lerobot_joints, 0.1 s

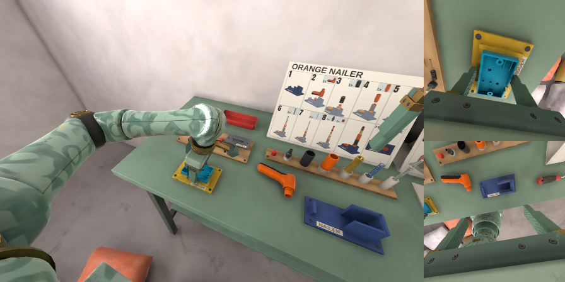R joints 131 43 -87 104 -115 134 -165, 469 -200 279, -1 -1 -100, 0 -100 1, 110. L joints 84 41 -77 116 122 -132 30, 463 195 27, 0 16 -99, -100 1 0, 68. Torso joints 211. Base. Head 24 43. Camera 200 33 449, 67 29 -69, 40 -92 0
{"right_j1.pos": 130.7, "right_j2.pos": 43.4, "right_j3.pos": -87.0, "right_j4.pos": 103.9, "right_j5.pos": -115.1, "right_j6.pos": 134.1, "right_j7.pos": -165.3, "right_grip.pos": 100, "left_j1.pos": 84.3, "left_j2.pos": 41.4, "left_j3.pos": -76.8, "left_j4.pos": 116.0, "left_j5.pos": 122.2, "left_j6.pos": -132.5, "left_j7.pos": 29.7, "left_grip.pos": 62, "t1.pos": 211.1, "forward.pos": 0.0, "left.pos": 0.0, "turn_left.pos": 0.0, "pan.pos": 23.6, "tilt.pos": 43.3}

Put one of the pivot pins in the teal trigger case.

{"right_j1.pos": 130.7, "right_j2.pos": 43.4, "right_j3.pos": -86.9, "right_j4.pos": 104.0, "right_j5.pos": -115.1, "right_j6.pos": 134.1, "right_j7.pos": -165.2, "right_grip.pos": 100, "left_j1.pos": 86.8, "left_j2.pos": 42.0, "left_j3.pos": -77.1, "left_j4.pos": 116.8, "left_j5.pos": 124.4, "left_j6.pos": -132.7, "left_j7.pos": 30.9, "left_grip.pos": 62, "t1.pos": 211.2, "forward.pos": -0.2, "left.pos": 0.2, "turn_left.pos": 0.0, "pan.pos": 23.6, "tilt.pos": 43.3}
